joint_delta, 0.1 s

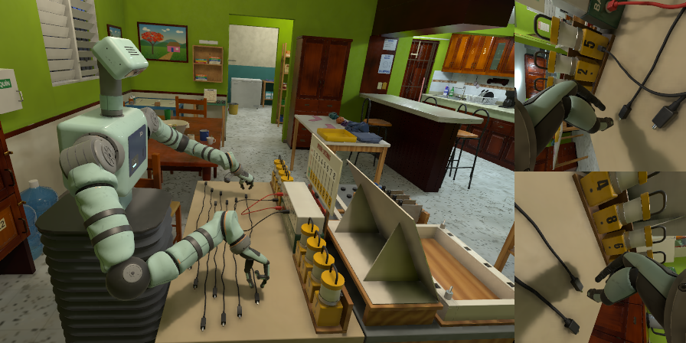R joints 27 44 -36 109 40 -104 70, 484 -290 55, 0 -42 -91, 100 0 0, 8, tips 12 24 104, 13 54 105, 5 37 62. L joints 24 58 -34 107 41 -86 62, 483 376 54, 1 42 -91, -100 2 0, 9, tips 13 -24 105, 13 -54 106, 5 -37 62. Torso joints 303. Base. Camera 390 -948 676, 10 92 -37, 99 -8 6

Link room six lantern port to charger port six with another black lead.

R497498492489486517498499t500499500i500500500m500500500 L499485496488487492514500t500500500i500500500m500500500 B500500500
